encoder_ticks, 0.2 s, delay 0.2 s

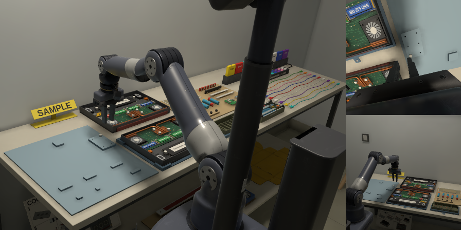R joints 8 62 42 0 76 -9, 682 -92 93, 0 0 -100, -1 100 0, 24. Torso joints 492. Base. Camera -409 768 809, 59 -67 -44, -71 -70 10
2144,2753,2521,2046,2916,1949,24,492,0,0,2048

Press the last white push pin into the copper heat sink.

2118,2793,2497,2049,2899,1974,24,492,0,0,2048
